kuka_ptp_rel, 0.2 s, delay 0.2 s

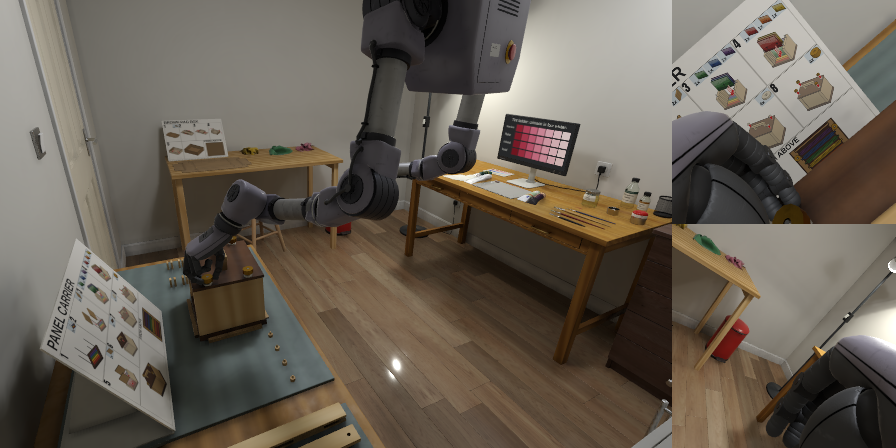R joints -3 -7 81 -64 -55 79, 464 -328 231, 17 -27 -95, 57 -76 32, 12, tips 15 34 124, 22 60 125, 5 61 126, -11 40 66, -27 38 60. L joints -15 22 90 -15 -61 77, 350 499 190, 0 0 -100, -47 -88 0, 20, tips 15 -27 124, 22 -63 125, 5 -62 126, -11 -40 66, -27 -38 59. Torso joints 789. Base. Camera -397 884 669, 60 -70 -39, -75 -66 2

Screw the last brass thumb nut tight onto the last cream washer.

R: GRIP(12.1)
L: PTP_REL {A1 -0.70, A2 0.51, A3 0.34, A4 0.62, A5 1.41, A6 -1.37}
L: GRIP(2.5)
L: SET_thumb({thumb_x -1.3, thumb_y 6.3, thumb_z 3.2})
L: SET_index({index_x -0.1, index_y -2.4, index_z 1.2})
L: SET_middle({middle_x 0.0, middle_y -1.9, middle_z 0.8})
L: SET_ring({ring_x 0.0, ring_y -0.1, ring_z -1.7})
L: SET_little({little_x 0.0, little_y 0.0, little_z -0.9})
